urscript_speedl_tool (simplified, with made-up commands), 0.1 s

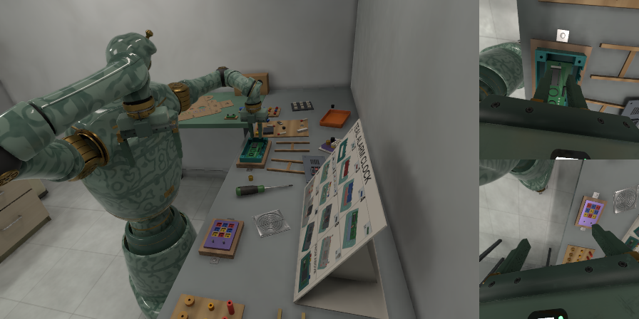R -254 322 592, -1 100 1, 98 1 19, 110. L 8 532 1077, 0 100 1, 94 1 -35, 27. Base. Camera 1404, -6 51 86, 99 12 0

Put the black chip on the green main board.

right: speedl(in_tool([0.000, 0.000, 0.000, 0.00, 0.00, 0.00]), a=5)
right: rq_move(0)
left: speedl(in_tool([0.243, 0.027, -0.007, -0.03, -0.03, 0.54]), a=5)
left: rq_move(147)
set_base([0.000, 0.000, 0.00])
